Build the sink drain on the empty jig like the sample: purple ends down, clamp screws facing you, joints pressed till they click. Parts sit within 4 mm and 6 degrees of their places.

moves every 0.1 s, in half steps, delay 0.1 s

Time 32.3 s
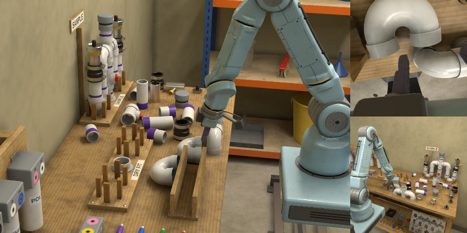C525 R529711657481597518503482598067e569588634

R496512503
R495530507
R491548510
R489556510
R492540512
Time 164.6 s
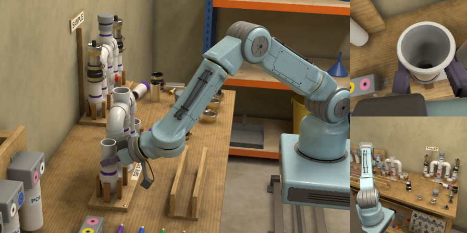C525 R458694585416549521523499597041e551618613

R496546501495500493500
R496548501
hold
hold
R498532500497500494500
R500518500497500496500
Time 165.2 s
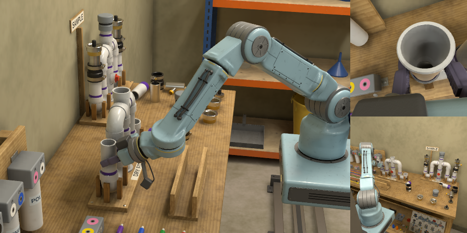C525 R458694585416549521523499597041e551618613

R500508500500500498500
R500502500
R500500500
R500500500500500500500
hold
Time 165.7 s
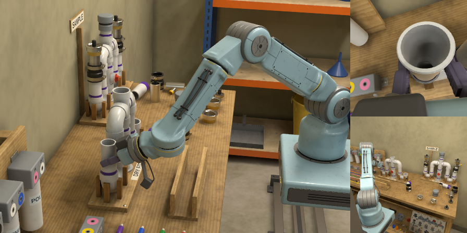C525 R458694585416550521523499597041e551618613

hold
R500500500500500500513
hold
hold
hold
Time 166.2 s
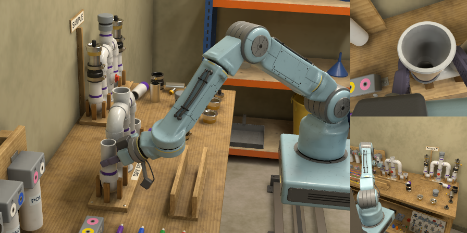C525 R458694585416549520523499597054e551618613

hold
R502500498
R507496495
R531482491502500498500
R555470491505498495500
R572466506511496490500
R576474530518496485500
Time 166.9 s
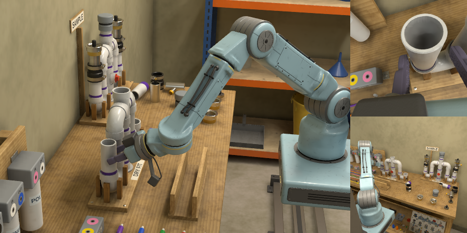C525 R466690584417551521522496597054e558610614

R567486560521494482500
R558498580521494480500
R546504596521494478500
R539506599520492476500
R531506602520492476500
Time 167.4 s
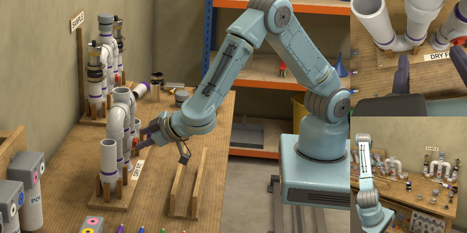C525 R483687603425561527514474596054e566597625

R523506604522492476500
R517506605522490474500
R513504605520490472500
R511502604520488472500
R509504602520488472500
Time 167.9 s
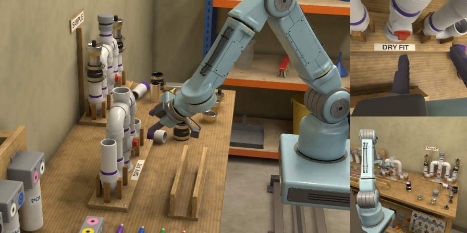C525 R489689631439572534496455589054e569591638

R507502604518488473500
R505502603518486473500
R504502597516486473500
R502502585514488475500
R501502569511490480500
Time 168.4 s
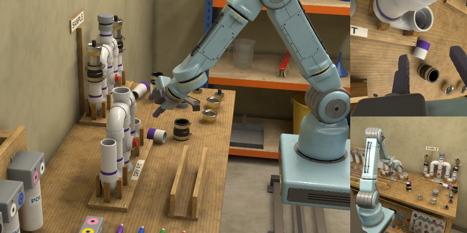C525 R491689659454580539473445579054e568590650

R500502549508492485500
R500500526
R501500508502498498500
hold
hold
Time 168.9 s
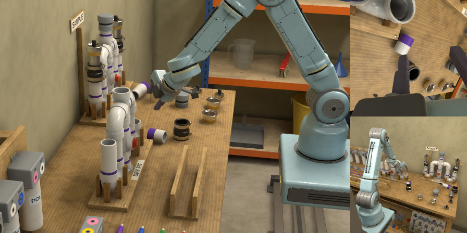C525 R491690668460582541464445575054e568590654

B500499500
B500490500
B500476500
B500464500
B500460500
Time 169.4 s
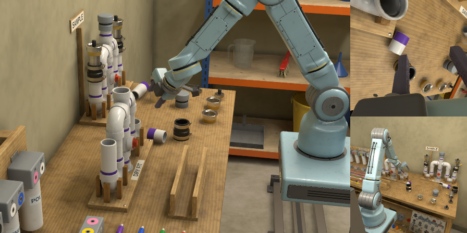C525 R492690676460582541464445575054e569590663

B500468500
B500483500
hold
hold
hold
